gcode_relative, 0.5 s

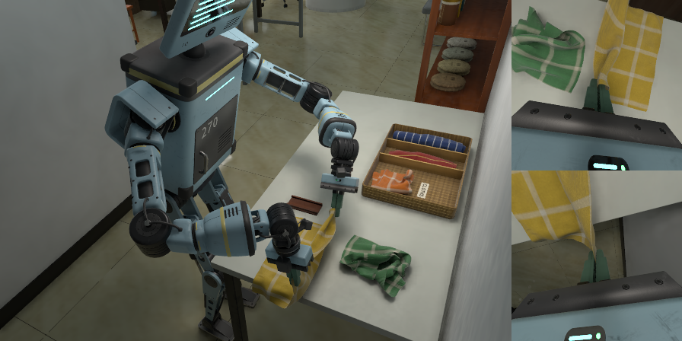R 515 -335 918, 15 1 -99, 99 1 15, 2. L 520 -20 896, 10 -58 -81, -100 -5 -8, 2. Base. Camera 809 -987 1825, -41 69 -60, 88 46 -7

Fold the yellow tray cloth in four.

T1 G91 G1 X-12.1 Y1.3 Z-3.8 A-0.4 B-1.1 C0.0 S0.1
T2 G91 G1 X-11.4 Y1.3 Z-2.6 A0.3 B-0.7 C0.7 S0.0
